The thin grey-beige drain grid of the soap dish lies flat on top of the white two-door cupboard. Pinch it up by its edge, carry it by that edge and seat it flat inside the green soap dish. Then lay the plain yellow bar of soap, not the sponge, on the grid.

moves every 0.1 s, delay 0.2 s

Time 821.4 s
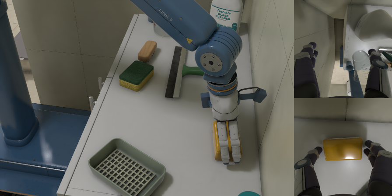C542 R550645383522597500494501400108t500437646i512562647m488563647e468550416 L559609540500600500484500401126t500575645i512426647m488426647e483511552

R482506507501501503500t500502500i500496500m500496500
Rt500503500i500496500m500495500
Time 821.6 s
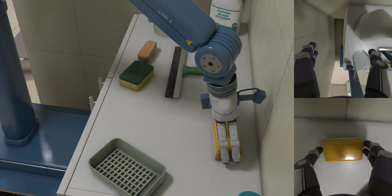C542 R550646383522597500494501400102t500439646i512559647m488559647e468551416 L559609540500600500484500401126t500575645i512426647m488426647e483511552

Rt500503500i500496500m500496500
R482506508t500503500i500496500m500496500
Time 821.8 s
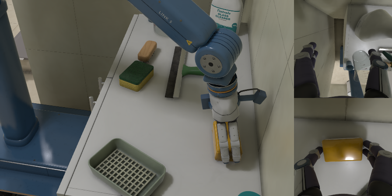C542 R550646383522597499494501400100t500440646i512557647m488557647e468551416 L559609540500600500484500401126t500575645i512426647m488426647e483511552

Rt500498500i500500499m500501500
Rt500504500i500497500m500496500
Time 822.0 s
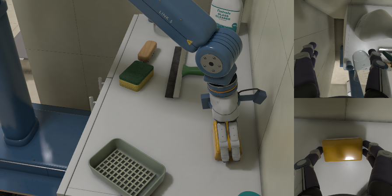C542 R550646383522598499493501400096t500442646i512555647m488555647e468551416 L559609540500600500484500401126t500575645i512426647m488426647e483511552

Rt500510501i500493501m500492501
Rt500515501i500490501m500489501
Ri500490501
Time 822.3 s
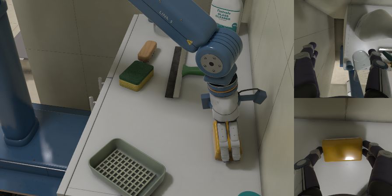C542 R550646383522598499493501400095t500442646i512554646m488554647e468551416 L559609540500600500484500401126t500575645i512426647m488426647e483511552

Rt500515500i500488500m500488500
R481506508
hold
